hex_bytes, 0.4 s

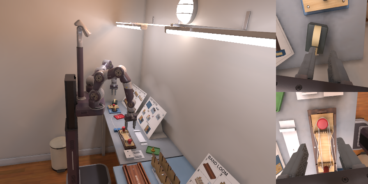R -7 820 1449, 1 100 0, -92 1 -39, 60. L -248 845 2313, 0 100 -1, -100 0 4, 28. Base. Camera 992, 2 32 95, 100 -7 0

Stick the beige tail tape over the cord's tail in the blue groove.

8008008008008008005C57257A98927F47C5800B3B800800800
